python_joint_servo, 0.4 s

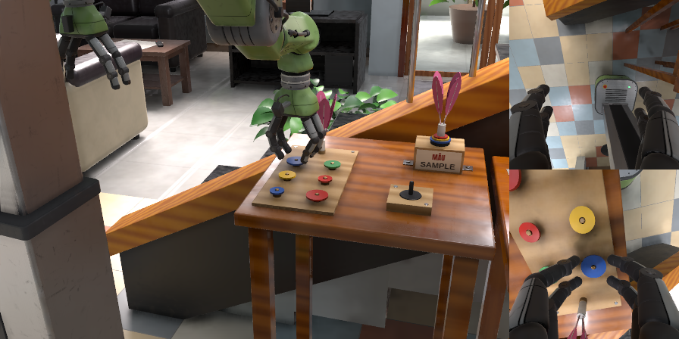R joints -6 11 29 40 151 95 72, 540 -151 39, 0 0 -100, 9 100 0, 39, tips 18 -28 147, 18 27 147, -18 27 147, -18 -27 147. L joints 9 -37 65 83 58 -146 139, 387 247 215, 0 0 -100, 0 -100 0, 126, tips 18 74 147, 18 -74 147, -18 -74 147, -18 74 147. Torso joints 827. Base. Camera -485 -525 498, 83 38 -42, 40 -91 -4
right.servo_j([-0.100, 0.191, 0.502, 0.696, 2.642, 1.662, 1.263])
right.gripper.move(0.039)
right.move_thumb(0.018, -0.028, 0.147)
right.move_index(0.018, 0.027, 0.147)
right.move_middle(-0.018, 0.027, 0.147)
right.move_ring(-0.018, -0.027, 0.147)
left.servo_j([0.160, -0.638, 1.139, 1.448, 1.017, -2.542, 2.428])
left.gripper.move(0.126)
left.move_thumb(0.018, 0.074, 0.147)
left.move_index(0.018, -0.074, 0.147)
left.move_middle(-0.018, -0.074, 0.147)
left.move_ring(-0.018, 0.074, 0.147)
torso.move(0.827)
base.move(0.000, 0.000, 0.000)

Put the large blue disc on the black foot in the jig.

right.servo_j([-0.099, 0.220, 0.455, 0.673, 2.665, 1.609, 1.291])
right.gripper.move(0.027)
right.move_thumb(0.018, -0.020, 0.147)
right.move_index(0.018, 0.020, 0.147)
right.move_middle(-0.018, 0.020, 0.147)
right.move_ring(-0.018, -0.021, 0.147)
left.servo_j([0.160, -0.639, 1.139, 1.450, 1.017, -2.543, 2.428])
